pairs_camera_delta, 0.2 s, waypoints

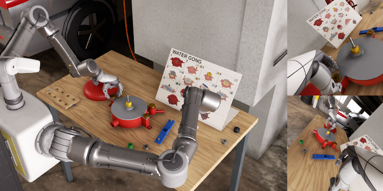R 202 126 1602, 3 78 62, -43 -55 71, 24, tips 15 23 122, 17 78 124, 7 47 80, -11 44 72. L -163 -1 1927, 5 79 61, -90 30 -32, 38, tips 14 -24 134, 26 -78 135, 6 -78 136, -11 -44 71. Base. Camera 1273, -3 -78 -62

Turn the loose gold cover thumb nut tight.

R: position x=-1 y=-1 z=+1 thumb thumb_x=-1 thumb_y=+0 thumb_z=+0 index index_x=+0 index_y=+0 index_z=+0 middle middle_x=+0 middle_y=+0 middle_z=+0 ring ring_x=+0 ring_y=+0 ring_z=+0 | L: position x=-2 y=+1 z=+1 rotation rx=-0.3 ry=-21.6 rz=-16.1 grip=+1 thumb thumb_x=+0 thumb_y=+0 thumb_z=+0 index index_x=+0 index_y=+0 index_z=+0 ring ring_x=+0 ring_y=+0 ring_z=+0 | base forward=+0 left=+0 turn_left=+0.0
